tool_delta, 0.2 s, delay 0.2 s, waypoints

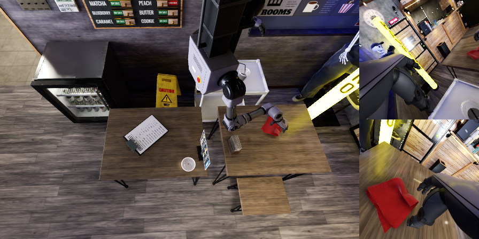R 790 1332 613, -1 100 0, 98 1 -19, 76, tips 15 1 125, 25 92 125, 5 92 125, -15 92 122, -37 92 108. L 634 1036 1291, 34 93 -16, -85 37 38, 94, tips 15 8 124, 25 -101 125, 5 -102 126, -16 -101 122, -39 -98 105. Base. Camera 2200, 1 90 45, 100 -2 0

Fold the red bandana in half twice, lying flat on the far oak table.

R485504550499500502501t500500500i500500500m500500500r500499500l500499500 L500500500500499499499t500499500i500500500m500500499r500500500l500499499 B500500501
